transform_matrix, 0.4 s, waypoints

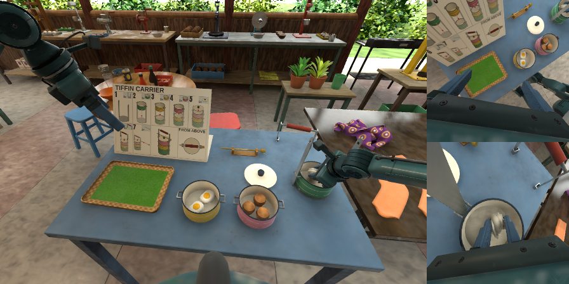R 552 -368 879, 57 0 -82, 62 -65 43, 28. L 501 255 1152, 23 -31 -92, -77 -64 1, 109. Base. Head 0 40. Camera 114 1 1389, 77 0 -64, 0 -100 0
right matrix: 0.538 0.622 0.569 0.552 0.757 -0.653 -0.003 -0.368 0.369 0.432 -0.823 0.879; gripper: 0.028
left matrix: 0.592 -0.771 0.235 0.501 -0.708 -0.637 -0.306 0.255 0.385 0.015 -0.923 1.152; gripper: 0.109
base: 0.000 0.000 0.000
head: 0.001 0.698

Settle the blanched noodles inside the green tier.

right matrix: 0.336 0.730 0.595 0.555 0.914 -0.405 -0.019 -0.370 0.227 0.550 -0.804 0.877; gripper: 0.023
left matrix: 0.592 -0.771 0.234 0.501 -0.708 -0.637 -0.305 0.255 0.385 0.015 -0.923 1.152
head: 0.003 0.698
